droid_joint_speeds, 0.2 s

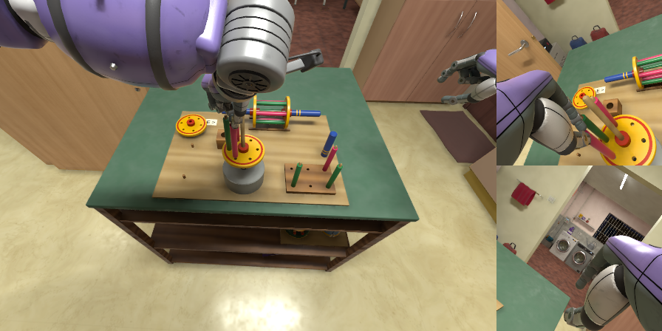R joints 41 55 7 94 76 -44 -20, 597 -411 274, 55 15 -82, 79 21 57, 17, tips 15 24 124, 15 69 125, 6 44 74, -10 40 66. L joints 129 24 -101 117 64 -101 123, 483 51 263, 6 1 -100, -86 -51 -6, 0, tips 15 -38 124, 16 -55 126, 6 -45 65, -10 -42 58. Torso joints 434. Base. Head 3 53. Camera 159 4 548, 60 3 -80, 5 -100 0

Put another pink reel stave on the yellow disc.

[0.00, 0.00, 0.00, 0.00, 0.00, 0.00, 0.00, 0.81, 0.000, 0.000, 0.000, 0.000, 0.000, 0.000, 0.000, 0.000, 0.000, 0.000, 0.000, 0.000, -0.05, -0.01, -0.03, 0.00, -0.06, 0.02, 0.03, 1.00, 0.000, 0.000, 0.000, 0.000, 0.000, 0.000, 0.000, 0.000, 0.000, 0.000, 0.000, 0.000, 0.000, 0.000, 0.000, 0.00, 0.00, 0.00]
